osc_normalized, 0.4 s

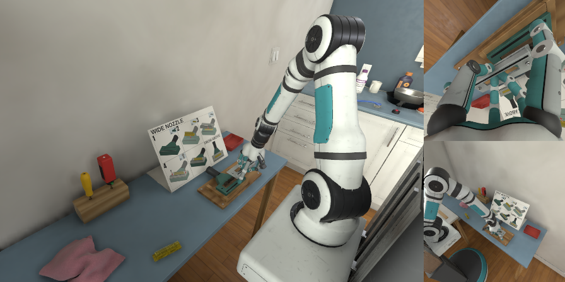R 423 -254 110, 20 0 -98, 98 -1 20, 10, tips 0 -13 146, 90 -29 145, 8 11 146, -7 11 146, -98 -32 141. Base. Camera 49 496 753, 52 -67 -53, -75 -65 8

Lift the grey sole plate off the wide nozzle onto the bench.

[-0.040, -0.604, 0.004, 0.000, 0.000, 0.000, 1.00, 0.000, 0.000, 0.000, 0.000, 0.000, 0.000, 0.000, 0.000, 0.000, 0.000, 0.000, 0.000, 0.000, 0.000, 0.000, 0.000, 0.000, 0.000]
